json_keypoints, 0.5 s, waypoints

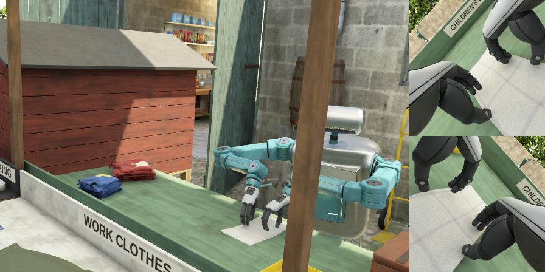R 505 -188 26, 4 4 -100, 99 16 4, 43, tips 15 18 124, 21 76 125, 4 76 126. L 519 -76 38, 3 -5 -100, -93 35 -4, 43, tips 15 -18 124, 21 -76 126, 4 -76 126. Base. Camera 1959 608 718, -79 -58 -20, -60 80 6
{"right": {"points": [501.1, -193.2, 145.5, 474.5, -193.3, 24.3, 536.4, -183.3, 27.0], "thumb": [14.7, 18.1, 124.4], "index": [21.3, 75.7, 125.5], "middle": [3.9, 76.0, 125.6]}, "left": {"points": [515.7, -70.2, 158.2, 489.7, -64.8, 37.0, 548.6, -87.0, 39.8], "thumb": [14.6, -17.8, 124.3], "index": [21.4, -75.7, 125.6], "middle": [4.2, -75.9, 125.6]}, "base": [0.0, 0.0, 0.000]}

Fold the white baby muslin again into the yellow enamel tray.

{"right": {"points": [501.5, -193.6, 133.9, 474.8, -193.9, 12.7, 536.9, -183.6, 15.5], "thumb": [14.9, 18.5, 124.4], "index": [21.3, 75.6, 125.4], "middle": [4.0, 75.8, 125.5]}, "left": {"points": [513.5, -73.0, 149.0, 487.4, -67.7, 27.8, 546.8, -89.5, 30.5], "thumb": [14.8, -18.1, 124.3], "index": [21.3, -75.0, 125.6], "middle": [4.1, -75.6, 125.6]}, "base": [0.0, -0.2, 0.000]}
